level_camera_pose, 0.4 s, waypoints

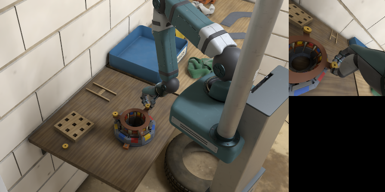R 73 1110 1118, 0 100 0, -60 0 80, 16, tips 14 30 124, 24 63 125, 6 60 125. Base. Camera 1214, 3 68 73, 100 -5 0
R518777530500600500440500580016t500500500i500500500m500500500 B500500500

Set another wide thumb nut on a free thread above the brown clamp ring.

R518777529500600500440500580023t500495500i500504500m500504500
